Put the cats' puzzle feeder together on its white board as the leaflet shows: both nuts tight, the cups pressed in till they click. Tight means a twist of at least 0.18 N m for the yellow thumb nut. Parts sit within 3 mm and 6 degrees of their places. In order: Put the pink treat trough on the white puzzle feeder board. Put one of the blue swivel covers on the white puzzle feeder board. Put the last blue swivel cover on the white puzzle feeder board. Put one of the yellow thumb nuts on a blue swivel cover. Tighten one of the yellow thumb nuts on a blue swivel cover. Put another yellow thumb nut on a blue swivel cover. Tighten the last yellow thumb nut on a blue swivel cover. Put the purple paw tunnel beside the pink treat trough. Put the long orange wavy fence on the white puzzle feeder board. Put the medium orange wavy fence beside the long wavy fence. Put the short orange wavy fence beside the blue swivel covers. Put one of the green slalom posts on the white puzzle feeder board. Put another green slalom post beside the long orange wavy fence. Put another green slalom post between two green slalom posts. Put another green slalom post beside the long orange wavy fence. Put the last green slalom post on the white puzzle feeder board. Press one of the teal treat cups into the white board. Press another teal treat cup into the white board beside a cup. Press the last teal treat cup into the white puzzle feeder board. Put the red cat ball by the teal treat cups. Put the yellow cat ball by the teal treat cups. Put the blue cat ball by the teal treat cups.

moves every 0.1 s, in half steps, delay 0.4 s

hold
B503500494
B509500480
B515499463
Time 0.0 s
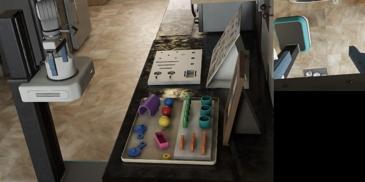C529 R408667606500600499484500401110e385585693

R502502499 B517500454
B513500459
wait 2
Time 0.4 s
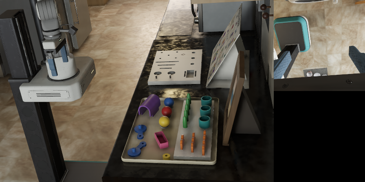C529 R408667604500600499481499402110e388585692

R500498500
R502500499
hold
hold
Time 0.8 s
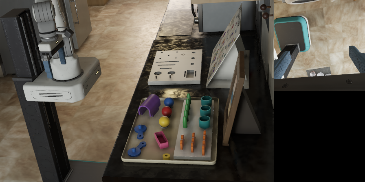C529 R405667602500600499475500403110e390585690

hold
B500500500
B506500500
B516500500
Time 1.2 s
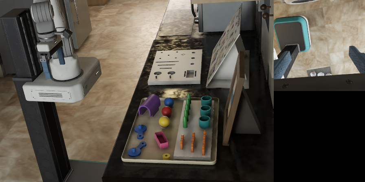C529 R404667601500600500475500403110e389585690

B528500500
B537500501
B543500502
B546500502
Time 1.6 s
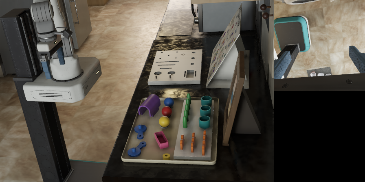C529 R406667601500600499474500403110e392585689

B544501502
B537501502
B527501502
B516501502
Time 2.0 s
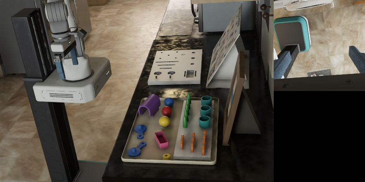C529 R422667596500600499474500403110e408585685

hold
hold
hold
hold
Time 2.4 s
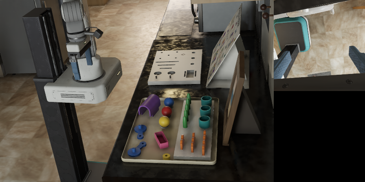C529 R433667593500600500474500403110e418585682

R512504496500500500486 B500500500
R527510490500498500500
R554522479500492500500
R575530471500486500500
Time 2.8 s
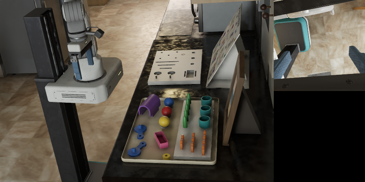C529 R434667593500600500474500403110e419585682

R591536464500482500500
R597542462500478500500
R598546461500476500500
R598548461499476498500
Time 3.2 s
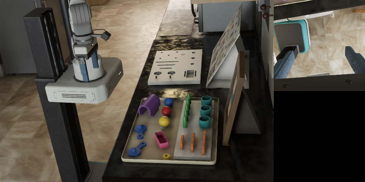C529 R441670590500600500478500403096e421586679

R597552462499478498500
R595556463499478498500
R593560464500478500500
R589566465502476499500
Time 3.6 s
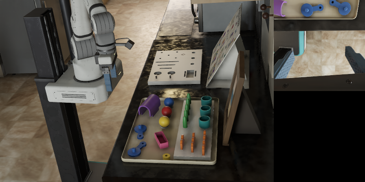C529 R463680582499600500495500400096e431592664

R583572467500476497500
R575580471499478498500
R568588474499482498500
R558594477500486500500
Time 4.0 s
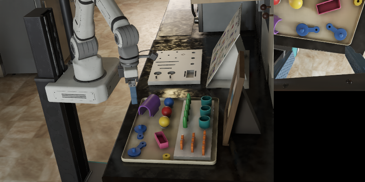C529 R480690575499600500508500400096e440598655

R541596481499490498500
R526592491499496498500
R512570496
R504546499
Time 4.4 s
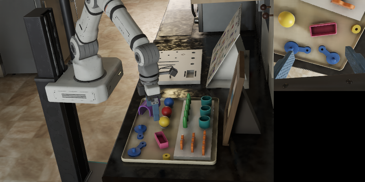C529 R496709569499600501524501403096e453612641

R500522500
hold
hold
hold
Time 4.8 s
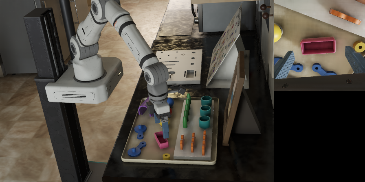C529 R500723567500600500526500403096e457619637

R496502501
R491508502
R491514502
R494518502
R498520501
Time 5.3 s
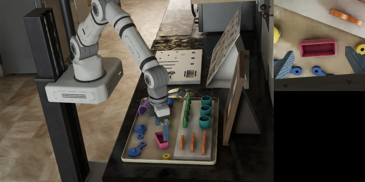C529 R500725568500600500525500403096e457620636

R498520501500502500500
R498522501
R500522500
R500514500
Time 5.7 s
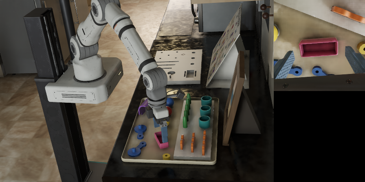C529 R499727568500600500525500403096e457620635

hold
hold
hold
R500500500
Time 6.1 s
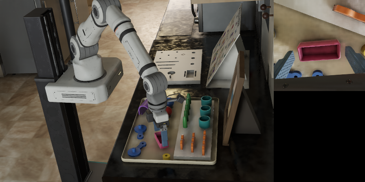C529 R498732568500600500525500403096e458623634

R500500500500500500460
R500500500500500500460
R500500500500500500460
R500500500500500500460
R500500500500500500460
R500500500500500500490
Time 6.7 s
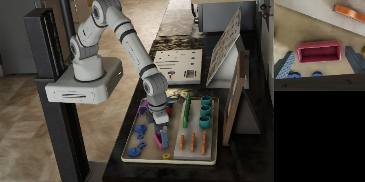C529 R498733568500600500525500403096e458622634

R500492500500500500490
R501480502500500500490
R503458508
R506432518
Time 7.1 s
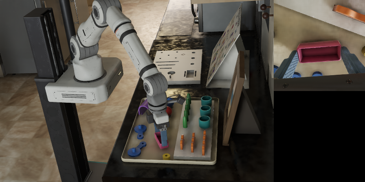C529 R498733568500600500525500403079e458623634

R511420537
R517424562500502500500
R525442586501506502500
R530464600501508502500
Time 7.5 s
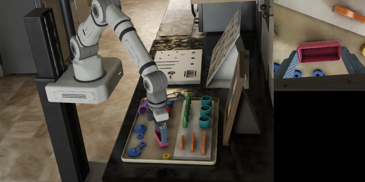C529 R499727569500600500525500403079e457618637

R532482606500510500500
R531496607502510499500
R532500609502510499500
R532502609501510502500
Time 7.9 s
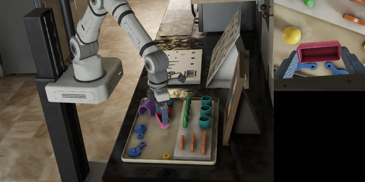C529 R502714580500600500523500403079e456610646

R534502607500510500500
R532502609500510500500
R532502609502512499500
R532502609502512499500
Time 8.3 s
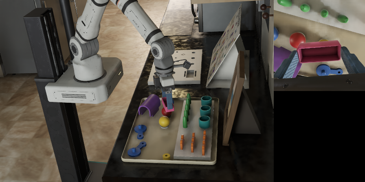C529 R509713604500600500515500401079e457601661

R532502609503510500500
R532500609500510500500
R532502609500510500500
R534502607502510499500
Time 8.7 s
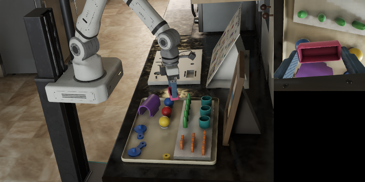C529 R516713626500600499507499400079e458597672

R532502606503510500500
R532502606502510499500
R532502609500510500500
R532502609500510500500
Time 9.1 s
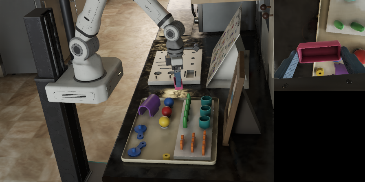C529 R523714649500600499500499400079e459595682

R532506609500510500500
R534510607502510499500
R532520601502508499500
R526532588
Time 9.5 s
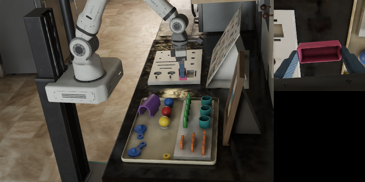C529 R528714668500600499494499400079e461595688

R518540564503502500500
R511538532
R504526509
R500512500
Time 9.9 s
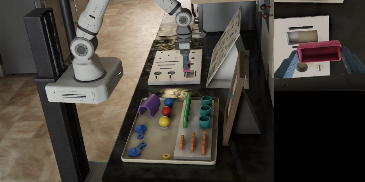C529 R536717692500600499486499401079e467597698

hold
hold
hold
hold
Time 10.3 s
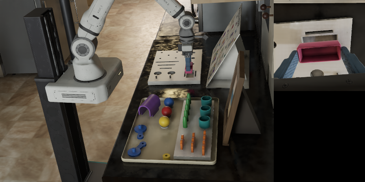C529 R538723698500600500486500401079e471600700

R502504499
R503508498497502500500
R505510496
R506510498
R503510498
R502510499
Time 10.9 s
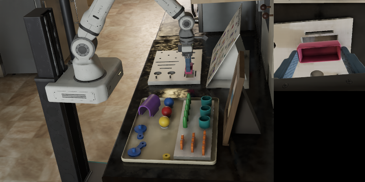C529 R538724698500600500486500401079e472600700

R500512500
R500512500
R499512498
R499510498
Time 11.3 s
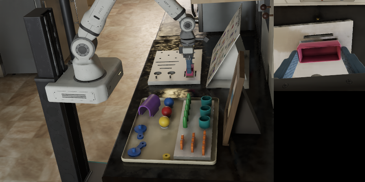C529 R539727697500600499485499401079e474602700

R498512501
R500512500
R500512500
R500508500
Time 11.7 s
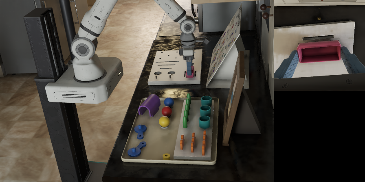C529 R539729697500600499485499401079e475603700

hold
hold
R500502500500502500514
R500502500500502500510
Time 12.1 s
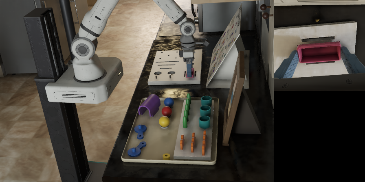C529 R539731697500600499485499401079e477603700

hold
hold
R500494500
R499480498500498500500
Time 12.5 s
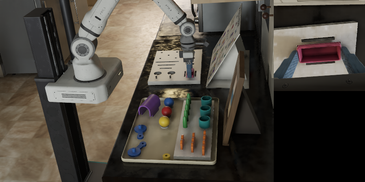C529 R539732697501600500484500401083e477604700

R496464491
R483446470500498500500
R468442444500496500500
R451458419500492500500
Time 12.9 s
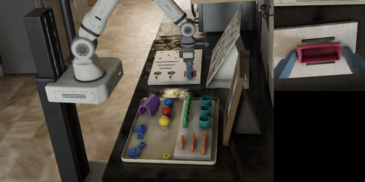C529 R539730697500600500485500401089e476603700

R442478403500490500500
R440490397498488501500
R439492396498488501500
R439492396498488501500
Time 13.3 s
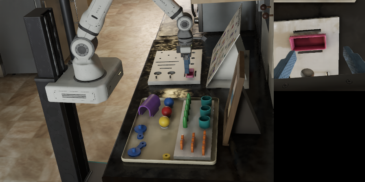C529 R533720687501600500488500401089e467597695

R438492394500488500500
R438492394500486500500
R439494396498486501500
R439492396498486501500
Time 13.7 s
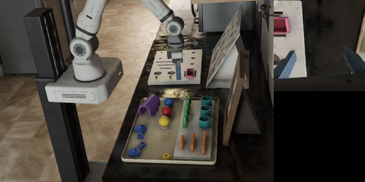C529 R522719669501600500495500400089e461594689

R440492395498486501500
R439492393498488501500
R438494394498488501500
R439494396498486501500
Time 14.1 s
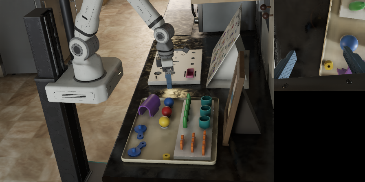C529 R510717648501600500504500400089e454593681

R440492395500486500500
R439492393500486500500
R438496394498488501500
R440502397498490501500
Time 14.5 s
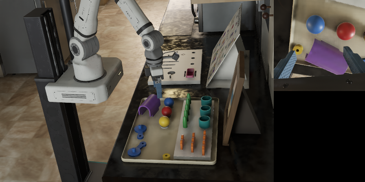C529 R496716624500600500515500401089e447593671

R447516407498492501500
R461544432498494501500
R477564460
R492560486
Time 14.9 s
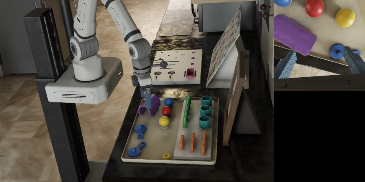C529 R485714605500600500522500403089e444595664

R499542496
R500520500
hold
hold
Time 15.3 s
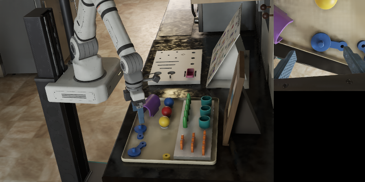C529 R478723593500600500526500403089e444600653

R501500502500500500460
R500500500500500500460
R500500500500500500460
R500498500500500500460
R500498500500500500460
R500500500500500500461
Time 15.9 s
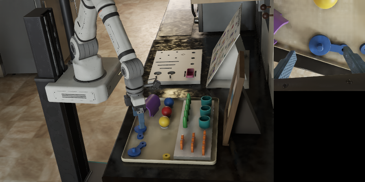C529 R478727593500600500526500403089e446603650

hold
hold
hold
hold
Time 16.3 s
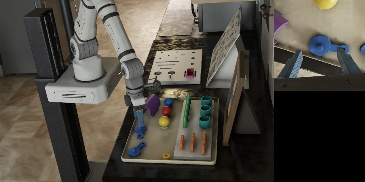C529 R478727593500600500526500403056e446603650

hold
R500508500
R502522499
R502532499
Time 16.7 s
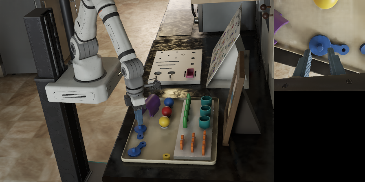C529 R478727593500600500526500403030e446603650

R502536499
R500524500
hold
hold
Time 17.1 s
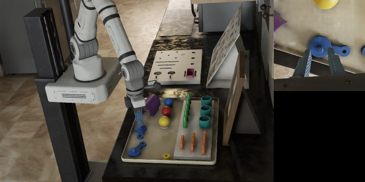C529 R478730593500600500526500403030e446604649

hold
R500500500
R500500500500500500470
hold
hold
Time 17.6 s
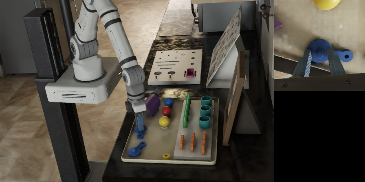C529 R478734593500600500526500403030e448606646

hold
hold
hold
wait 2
R501494502
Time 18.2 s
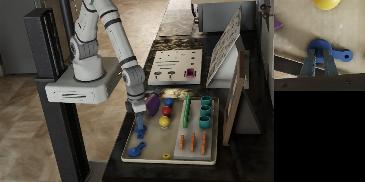C529 R478734593500600500526500403013e448606646

R500482503
R500462503
R500432507
R508410517
R516406541
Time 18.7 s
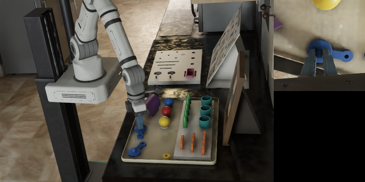C529 R478733593500600500526500403012e448605647

R522424566500502500500
R530456590500504500500
R535486606501504502500
R540502613503504500500
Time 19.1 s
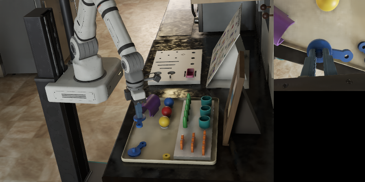C529 R480717597500600499526499403012e443598657

R540506613502504499500
R538506614502506499500
R537506615
R540508615502504499500
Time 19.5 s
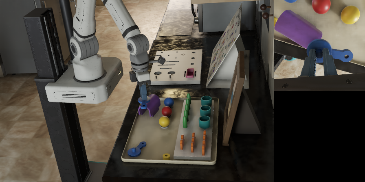C529 R485712614499600499524499403012e442593668

R540508615502506499500
R540506615
R538506614500504500500
R540506613500504500500
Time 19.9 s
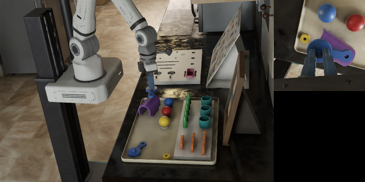C529 R494713640500600499520499402012e443589681

R540506615502506499500
R541506614
R541508614502504499500
R541510614503504500500
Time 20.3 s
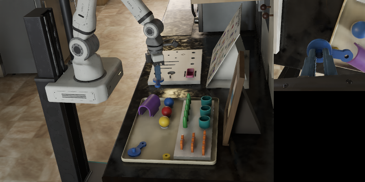C529 R502714663500600499517499401012e444588689

R540514613503506500500
R537520605
R531528587502502499500
R521532554
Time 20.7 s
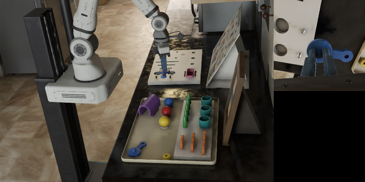C529 R510716686500600499513499401012e448589697

R511530524
R504518505
hold
hold
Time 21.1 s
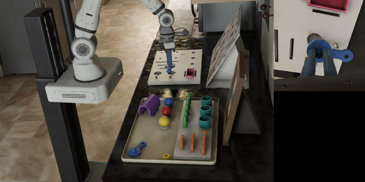C529 R516720703500600499512499401012e454591702

R500500500
hold
R500504500
R500508500
